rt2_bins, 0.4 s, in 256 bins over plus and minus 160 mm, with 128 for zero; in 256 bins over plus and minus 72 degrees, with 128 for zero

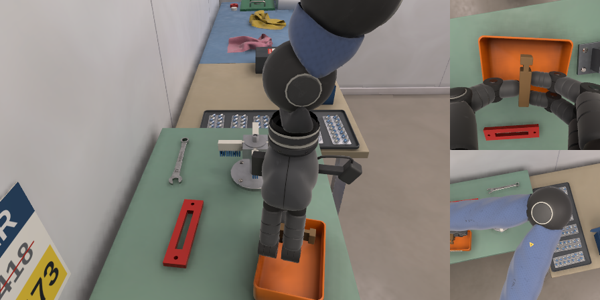R 606 -320 951, 0 1 -100, 55 84 1, 8, tips 0 -17 158, 15 14 160, -15 14 159. Base. Camera 767 -34 1360, -21 -78 -59, -96 29 -5

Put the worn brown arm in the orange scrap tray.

0 127 128 107 128 128 130 255 128 128 128 128 128 128 128 128 128 128 128 128
